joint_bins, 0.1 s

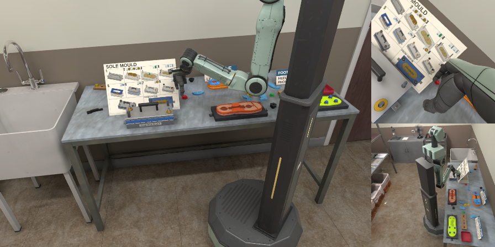R joints -20 -4 117 -29 -88 46, 512 64 147, 1 -1 -100, 85 -53 1, 39, tips 20 17 149, 20 99 150, 8 52 89, -13 49 80. Torso joints 790. Base. Camera -354 1068 825, 53 -63 -57, -79 -62 -4

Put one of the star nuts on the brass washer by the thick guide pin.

142 127 129 134 133 116 76 128 128 128 128 128 128 128 128 128 128 128 128 128 128 128 128
